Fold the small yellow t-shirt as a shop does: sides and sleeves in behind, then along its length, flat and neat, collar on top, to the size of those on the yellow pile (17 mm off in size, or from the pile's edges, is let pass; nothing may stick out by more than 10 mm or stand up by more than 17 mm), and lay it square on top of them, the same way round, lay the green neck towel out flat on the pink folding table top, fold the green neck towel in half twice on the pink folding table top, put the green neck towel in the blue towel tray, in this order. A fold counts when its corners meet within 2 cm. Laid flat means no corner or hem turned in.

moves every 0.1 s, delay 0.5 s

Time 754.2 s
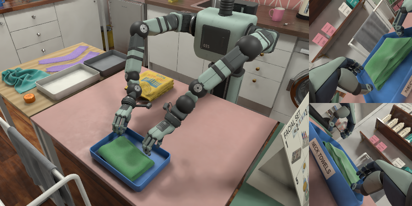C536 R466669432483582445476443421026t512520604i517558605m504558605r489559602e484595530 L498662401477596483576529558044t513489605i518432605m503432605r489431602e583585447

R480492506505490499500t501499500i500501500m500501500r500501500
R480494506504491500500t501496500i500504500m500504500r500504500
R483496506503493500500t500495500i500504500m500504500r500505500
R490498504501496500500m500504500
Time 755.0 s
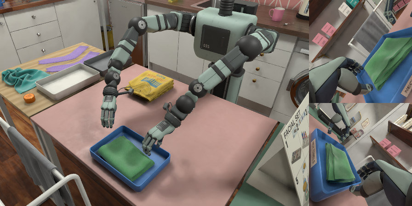C536 R454662435499590457498457410038t513514604i517565605m503565605r489565602e482596533 L498662401477596483576529558044t513489605i518432605m503432605r489431602e584585447

R507478504501507500500r500501500 L505477505499500501500
R510472508501509500500t500495500i500505500m500505500r500504500 L509471508t500505500i500495500m500495500r500495500
R512471510501510500500t500499500i500501500m500501500r500501500 L511470510499500501500t500502500i500499500m500499500r500499500
R513471511502510500500t500496500i500504500m500504500r500504500e505465511 L512470511499500501500t500504500i500496500m500496500r500496500
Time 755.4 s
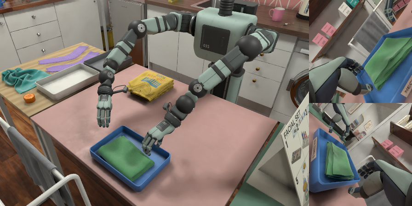C536 R452661436500591458501458409045t513511604i517568605m503568605r489569602e482598533 L498662401477596483576529558044t513489605i518432605m503432605r489431602e584585447

R515473513502511500500t500499500i500501500m500501500r500501500 L513472513499500501500t500502500i500499500m500499500r500499500
R517475516502512500500t500495500i500505500m500505500r500505500 L515474515499500502500t500505500i500495500m500495500r500495500
R520476517502512500500t500499500i500501500m500501500r500501500 L518476517498500502500t500502500i500499500m500499500r500499500
R521479518501511500500t500496500i500504500m500504500r500504500 L519479517498499502500t500504500i500496500m500496500r500496500
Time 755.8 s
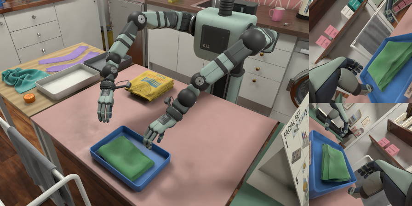C536 R454654438497591458493458409047t512509604i518569605m503569605r489570602e482586535 L499654402476595482576530558049t513491605i518430605m503430605r489429602e587578447

R521482519501510500500t500498500i500501500m500501500r500501500 L519482517499499502500t500502500i500498500m500498500r500498500e518485502
R519486519501509500500t500495500i500505500m500505500r500505500 L517487516499499502500t500505500i500495500m500495500r500495500e516489501
R516490515501507500500t500493500i500507500m500507500r500507500 L514491513t500507500i500493500m500493500r500493500e512491501
R509495509501504500500t500490500i500509500m500510500r500510500 L508495508499500500500t500510499i500493500m500490500r500491500
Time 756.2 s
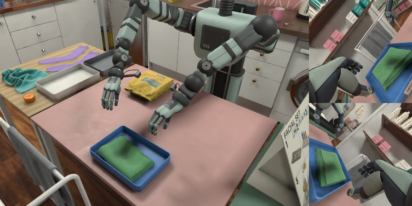C536 R460643443490592462477460411054t512506604i518573605m503573605r489573602e485569541 L505642408474594480575533557055t513495605i518427606m503427605r489426602e594567449

R503499503t500489499i500509499m500511500r500511500 Lt500510499i500491499m500490500r500492500
Ri500507499 L500500501500500500500r500493500
Li500496499
hold
